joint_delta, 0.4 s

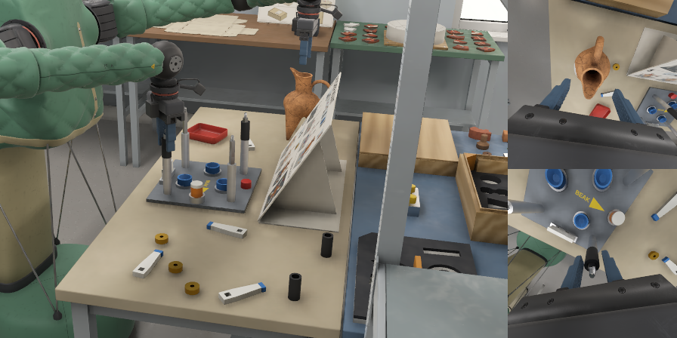R joints 116 64 -112 131 100 -84 14, 571 -281 148, 0 1 -100, 77 -63 0, 35. L joints 99 49 -83 101 98 -102 -123, 781 263 256, 0 0 -100, 8 -100 0, 78. Torso joints 530. Camera 1192 -1593 752, -26 87 -42, 95 30 3

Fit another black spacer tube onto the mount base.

R523499529491540467495500
